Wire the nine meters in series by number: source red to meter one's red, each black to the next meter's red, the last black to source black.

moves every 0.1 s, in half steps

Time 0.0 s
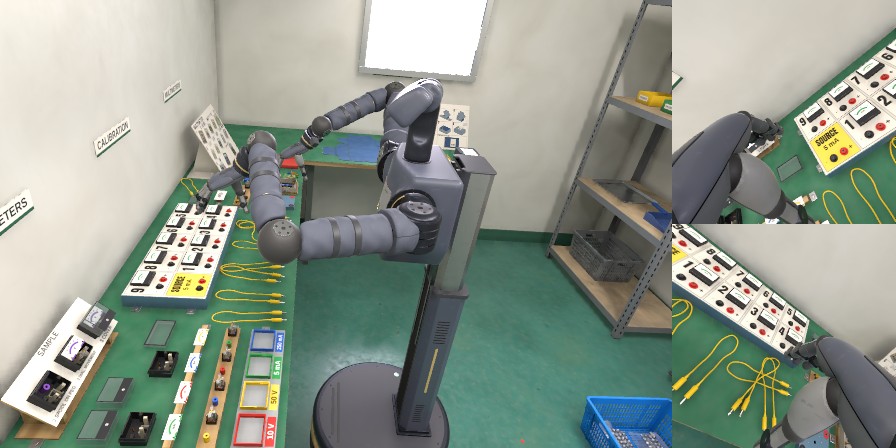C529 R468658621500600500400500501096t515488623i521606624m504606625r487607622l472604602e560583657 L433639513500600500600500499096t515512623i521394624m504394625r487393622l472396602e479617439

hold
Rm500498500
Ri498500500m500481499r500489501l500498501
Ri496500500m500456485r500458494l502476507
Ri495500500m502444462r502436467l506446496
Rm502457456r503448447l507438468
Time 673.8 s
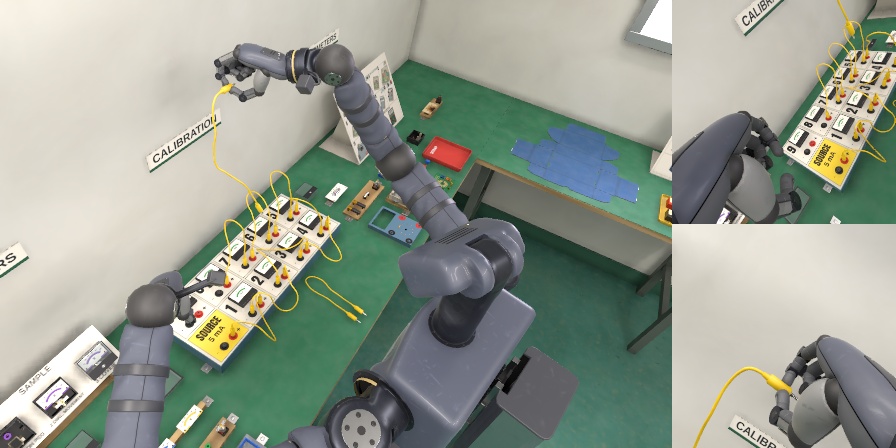C547 R456626450434575500427437526000t519536605i519556607m506545562r490543556l478542551e549671460 L444702373518598510545500411011t517471606i517434607m506456574r490460566l479461560e451684271

hold
hold
hold
hold
R503498500t502518491 L498500513501502498500
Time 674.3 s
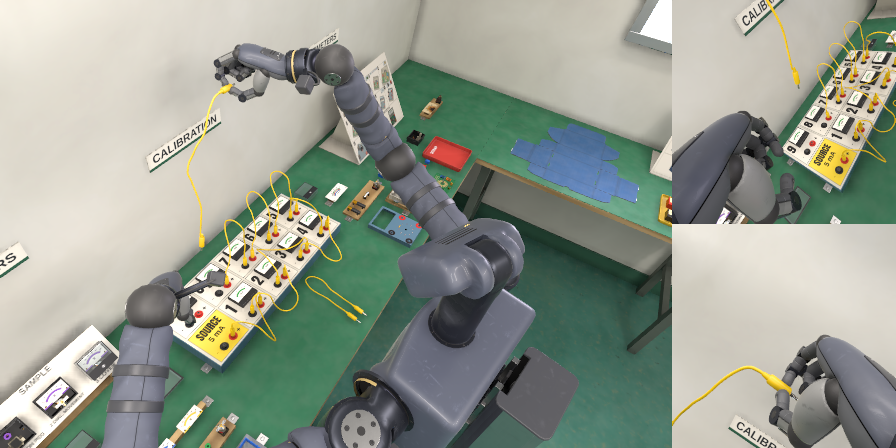C547 R456626450434575500427437526000t519536605i519556607m506545562r490543556l478542551e549671460 L444702373518598510545500411011t517471606i517434607m506456574r490460566l479461560e451683271

R503498495 L493502530502504494500
L489504553501506491500
R503500500 L484506574504508488500
R502500501 L481506588505510486500
L479506591507510487500
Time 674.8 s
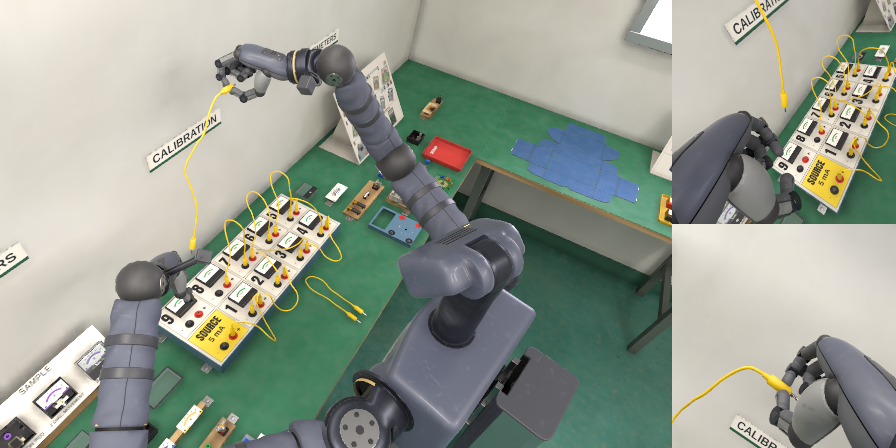C547 R456626449434575500427437526000t519536605i519556607m506545562r490543556l478542551e549671460 L441703388528596511539499408011t517471606i517434607m506456574r490460566l479461560e445683285

L479504591507510487500
L479506591506510485500e483500589
L481506592506510485500
L482506590507510487500
L481506588507510487500
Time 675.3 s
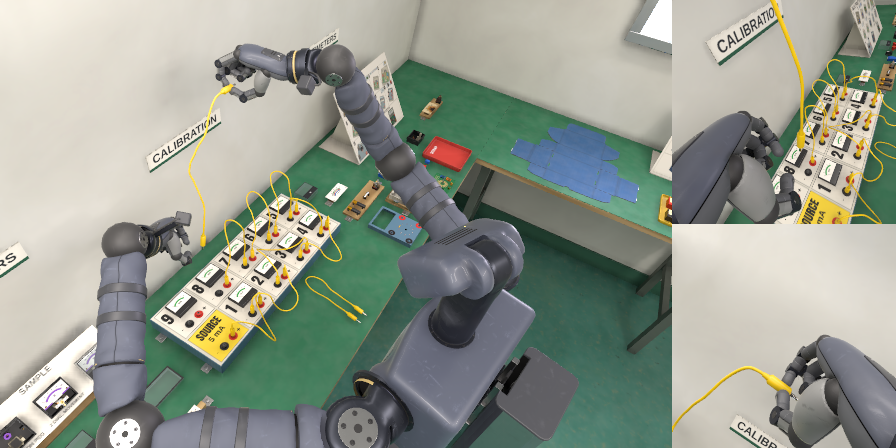C547 R456626449434575500427437526000t519536605i519556607m506545562r490543556l478542551e549671460 L436704413541590512530499405011t517471606i517434607m506456574r490460566l479461560e440685309

L483504582507510487500
L487504562504506491500
L492502539503504495500
L496500516
hold
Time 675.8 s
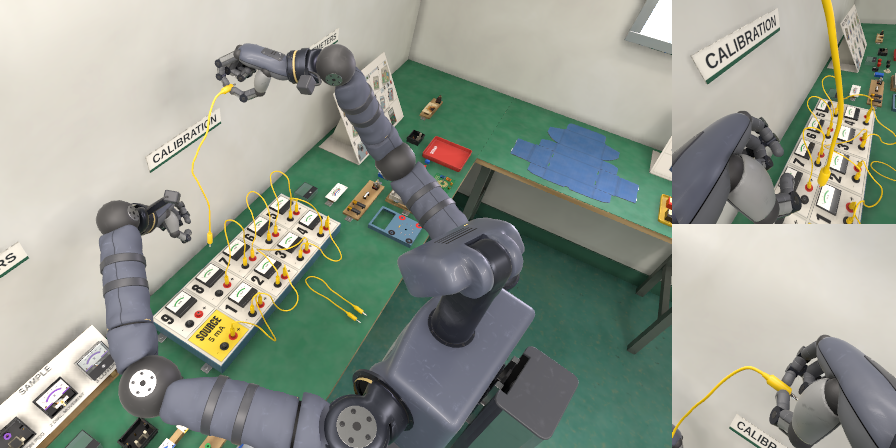C547 R456626449434575500427437526000t519536605i519556607m506545562r490543556l478542551e549671460 L433705427549587512524500403011t517471606i517434607m506456574r490460566l479461560e442686326

hold
hold
hold
hold
hold
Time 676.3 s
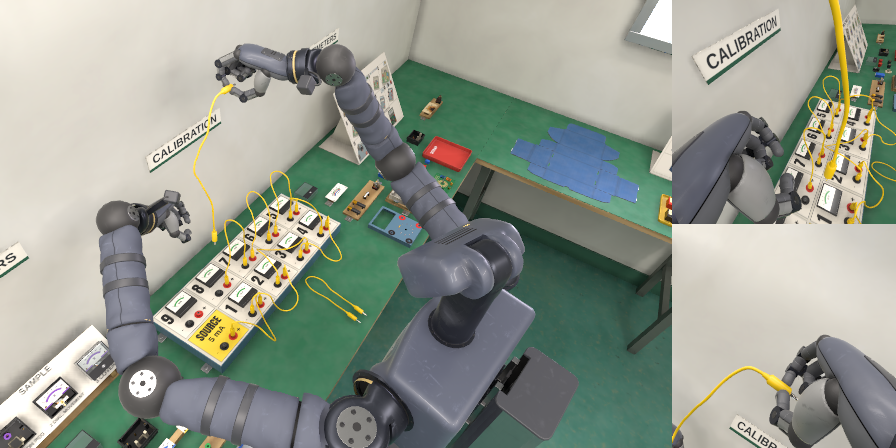C547 R456626449434575500427437526000t519536605i519556607m506545562r490543556l478542551e549671460 L433705427548587512524500403011t517471606i517434607m506456574r490460566l479461560e442686326

hold
hold
hold
hold
hold
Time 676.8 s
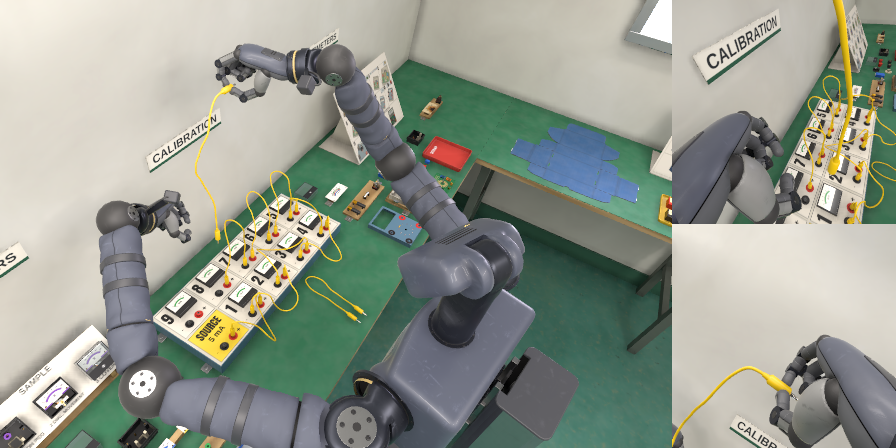C547 R456626449434575500427437526000t519536605i519556607m506545562r490543556l478542551e549671460 L433705427548587512524500403011t517471606i517434607m506456574r490460566l479461560e442686326

hold
hold
hold
hold
hold
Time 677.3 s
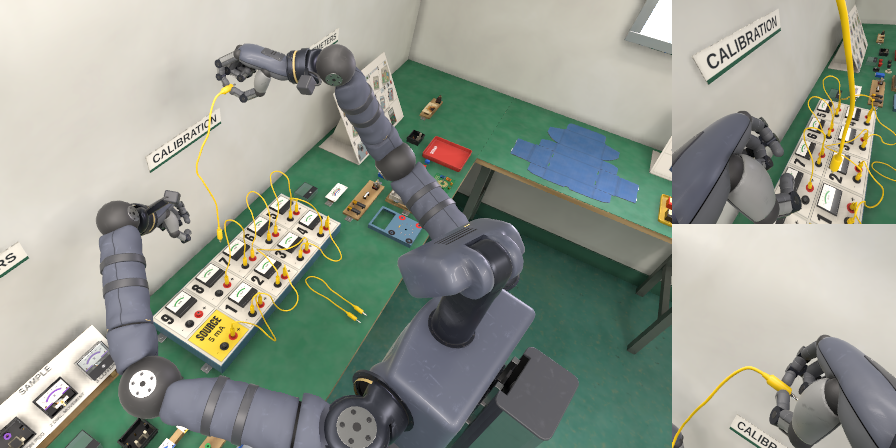C547 R456626449434575500427437526000t519536605i519556607m506545562r490543556l478542551e549671460 L433705427548587512524500403011t517471606i517434607m506456574r490460566l479461560e442686326

hold
Ri505481484
hold
hold
hold
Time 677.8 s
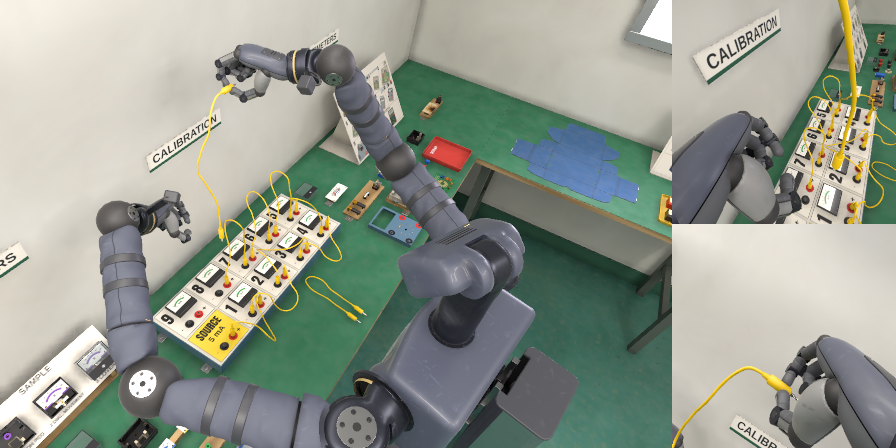C547 R456626449434575500427437526000t519536605i519556607m506545562r490543556l478542551e549671460 L433705427548587512524500403011t517471606i517434607m506456574r490460566l479461560e442686326

hold
hold
hold
hold
hold
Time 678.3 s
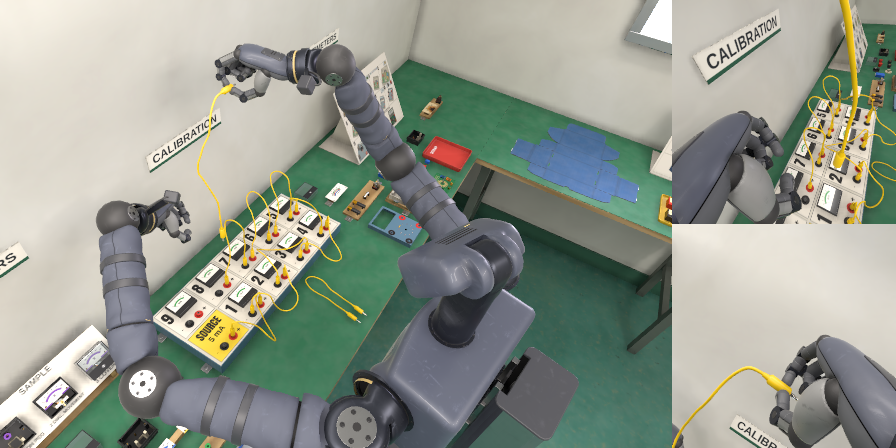C547 R456626449434575500427437526000t519536605i519556607m506545562r490543556l478542551e549671460 L433705427548587512524500403011t517471606i517434607m506456574r490460566l479461560e442686326

hold
hold
hold
hold
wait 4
L510504503
